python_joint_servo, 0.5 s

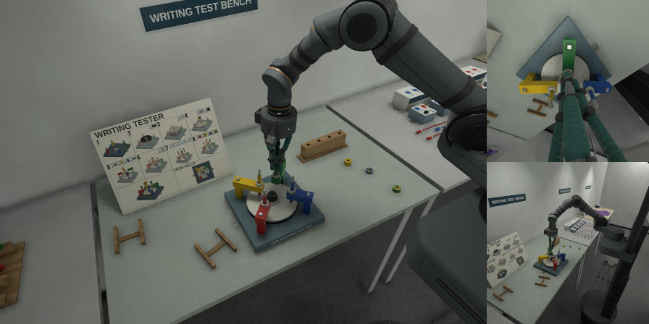R joints 9 -41 50 88 -11 48 19, 575 209 158, 0 3 -100, -1 -100 -3, 11. Torso joints 866. Base. Camera -19 559 786, 70 -28 -66, -43 -90 -7
arm.servo_j([0.160, -0.721, 0.866, 1.540, -0.184, 0.835, 0.328])
arm.gripper.move(0.011)
torso.move(0.866)
base.move(0.000, 0.000, 0.000)

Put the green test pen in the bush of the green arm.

arm.servo_j([0.166, -0.729, 0.903, 1.547, -0.166, 0.779, 0.343])
arm.gripper.move(0.008)
